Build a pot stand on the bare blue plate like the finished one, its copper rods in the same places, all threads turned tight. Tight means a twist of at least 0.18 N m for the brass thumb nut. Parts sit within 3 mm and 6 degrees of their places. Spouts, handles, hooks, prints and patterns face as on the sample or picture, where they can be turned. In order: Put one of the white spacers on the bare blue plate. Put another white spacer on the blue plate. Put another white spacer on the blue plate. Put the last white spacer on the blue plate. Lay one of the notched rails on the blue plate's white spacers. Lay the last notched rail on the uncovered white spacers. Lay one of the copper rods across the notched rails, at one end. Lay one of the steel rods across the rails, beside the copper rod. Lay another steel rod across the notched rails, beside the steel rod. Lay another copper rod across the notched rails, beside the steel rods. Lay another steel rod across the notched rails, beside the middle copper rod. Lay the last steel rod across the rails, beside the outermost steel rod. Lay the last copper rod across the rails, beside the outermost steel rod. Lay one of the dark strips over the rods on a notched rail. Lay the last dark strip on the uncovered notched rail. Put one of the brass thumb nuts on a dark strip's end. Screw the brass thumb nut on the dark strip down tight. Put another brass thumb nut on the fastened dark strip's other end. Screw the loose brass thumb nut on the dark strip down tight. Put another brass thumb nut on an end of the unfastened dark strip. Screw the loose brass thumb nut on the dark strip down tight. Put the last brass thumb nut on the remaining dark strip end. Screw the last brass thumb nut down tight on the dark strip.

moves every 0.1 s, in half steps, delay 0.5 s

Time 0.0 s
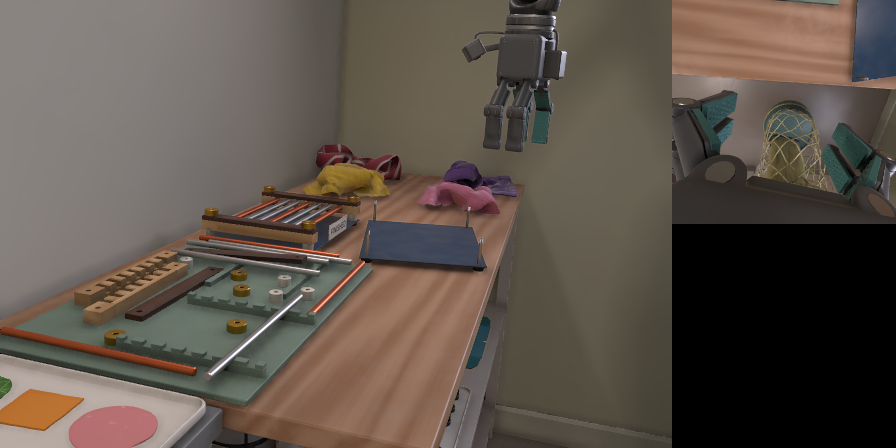C514 R559530483501600500552499586112e639390521

hold
B500500502
B500500509
B500500517
B500500526
R499500497 B500500534
B500500542
R501500498 B500500550
R501500498 B500500556
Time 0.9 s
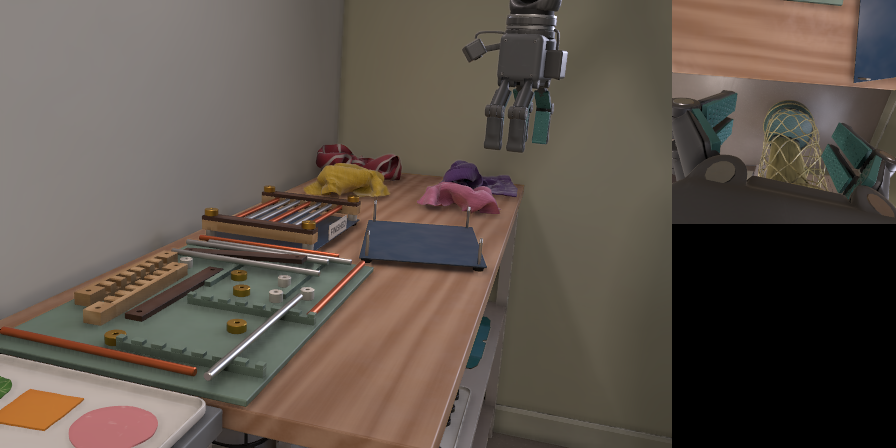C514 R559530480500600500549500587112e637390520

B500500562
B500500567
R501500498 B500500572
B500500575
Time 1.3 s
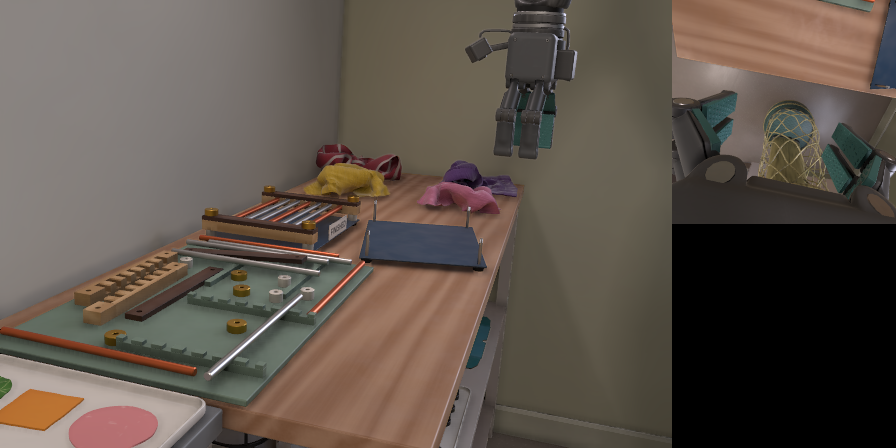C514 R557530463500600500538500592112e630390513

B500500578
B500500580
B500500581
B500500581
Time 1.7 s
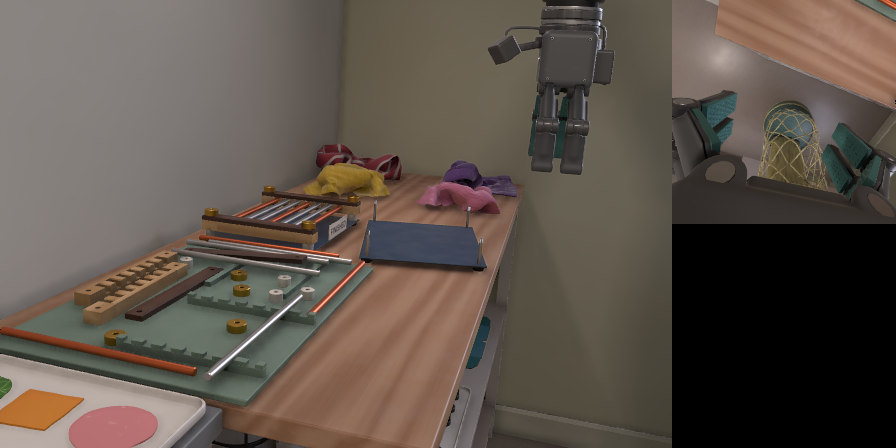C514 R560530436500600500519500598112e622390499

B500500580
B500500578
B500500575
B500500571
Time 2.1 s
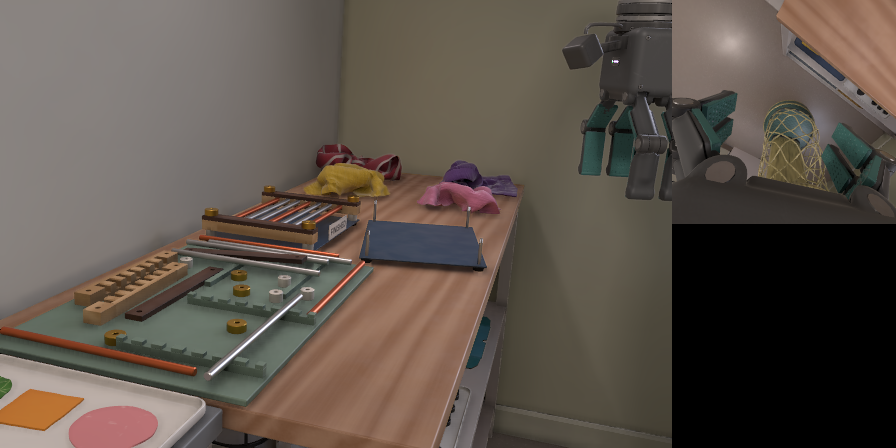C514 R571530405500600501494499600112e615390481

B500500567
B500500562
B500500555
B500500549
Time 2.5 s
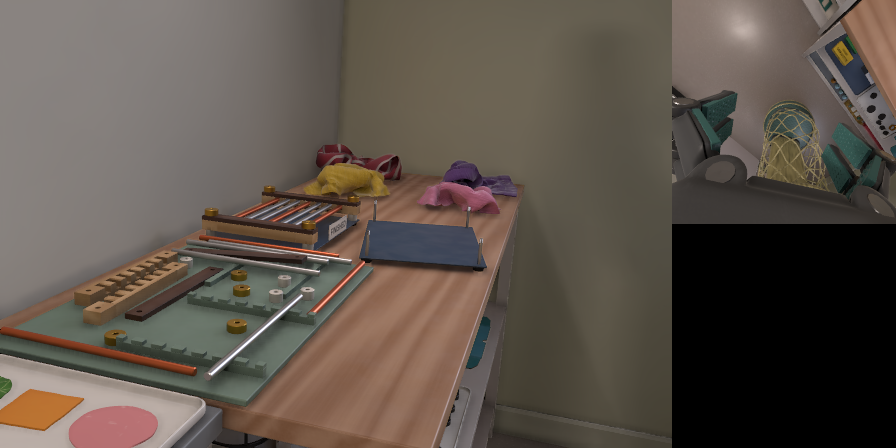C514 R588530377500600501471499596112e613390462

B500500542
B500500534
R497500501 B500500525
B500500517
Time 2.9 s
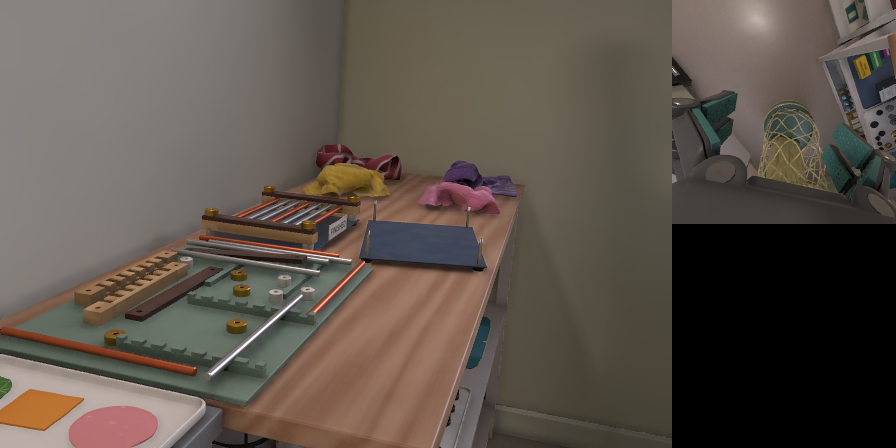C514 R607530359500600501453499588112e614390448

B500500509
R499498502 B503500502
B512500499
B524500499
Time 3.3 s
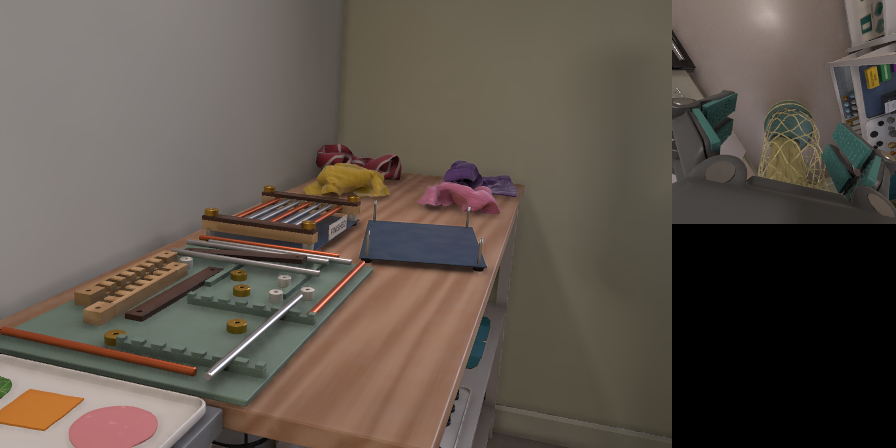C514 R618530351500600501444499583112e616390439

B534500500
B544500500
B552500499
B558500499
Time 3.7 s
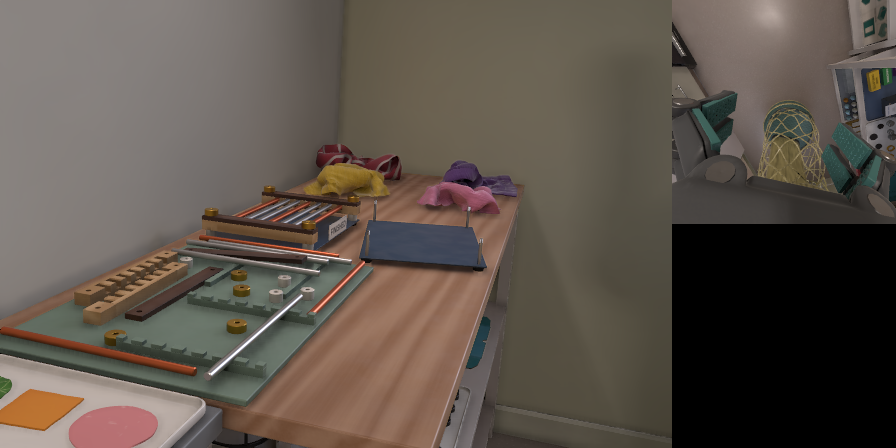C514 R619529349500600500442499582112e615390437

B563500499
B565500500
B564500500
B561500500
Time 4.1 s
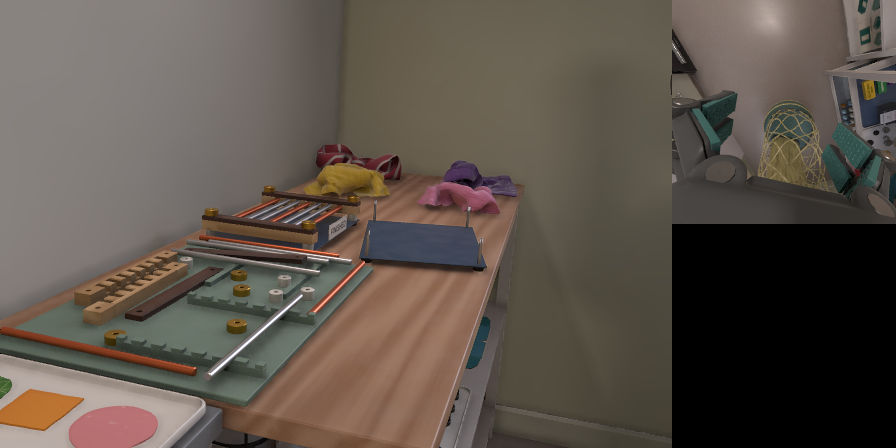C514 R603529338500600500442500582112e600390427

B555500499
B548500499
B540500500
B529500500
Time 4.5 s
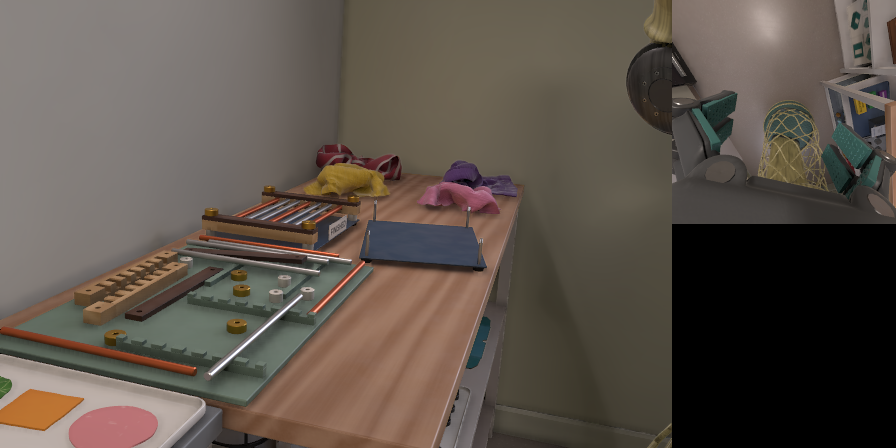C514 R579530322500600501442500582112e577390411

B517500500
B506500499
B501500494
B499500486
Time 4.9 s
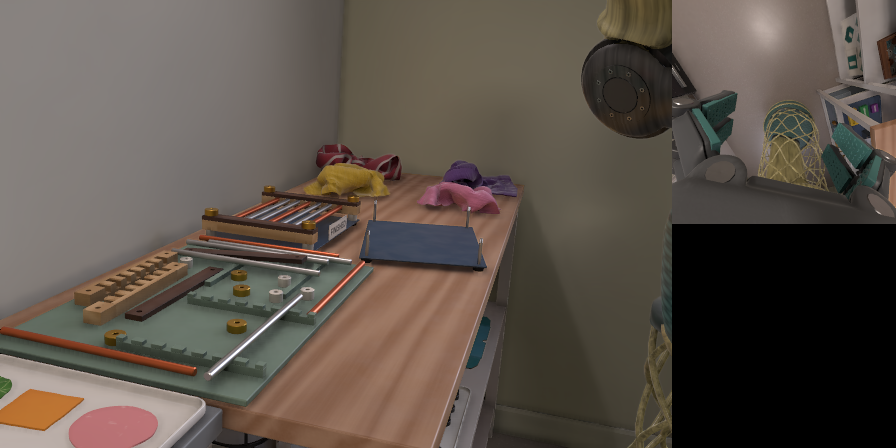C514 R561530310500600501443500582112e559390399

B499500477
R497502501 B500500468
B500500460
R499498502 B499500452
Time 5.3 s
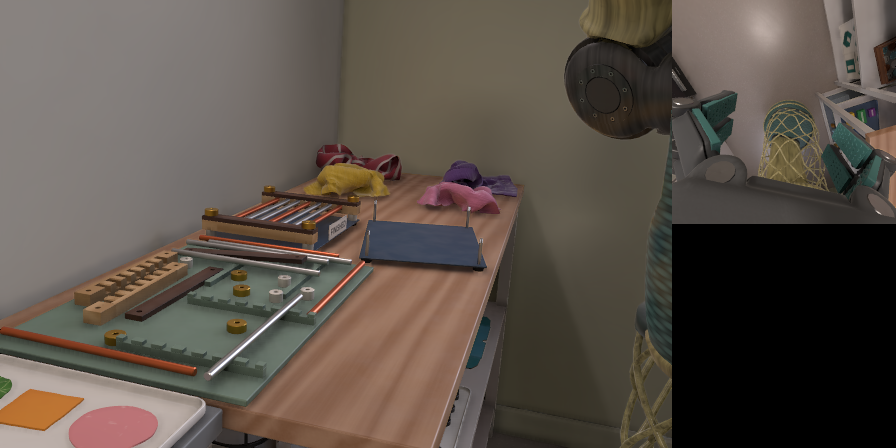C514 R557529308500600501443499582112e555390397

R499498502 B500500445
B500500439
B500500434
B500500429
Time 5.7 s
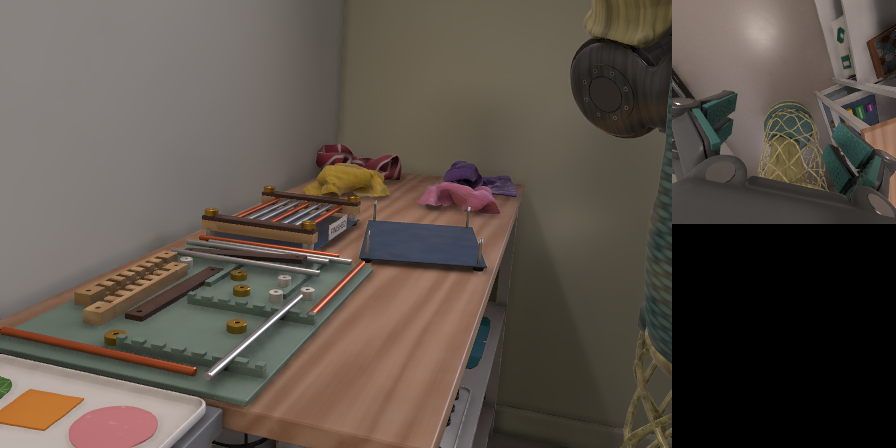C514 R547530315500600501451499587112e553390404

B500500425
R499500502 B500500422
B500500420
B500500419
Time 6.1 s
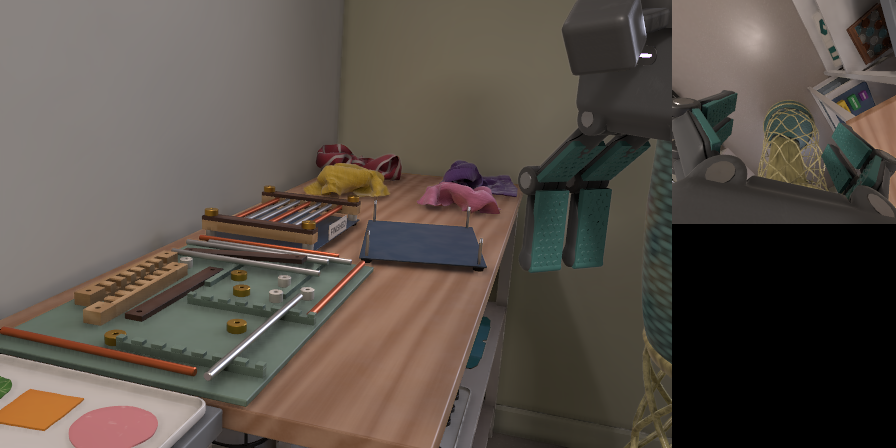C514 R529530333500600501468500595112e551390418

B500500419
B500500421
B500500423
B500500426
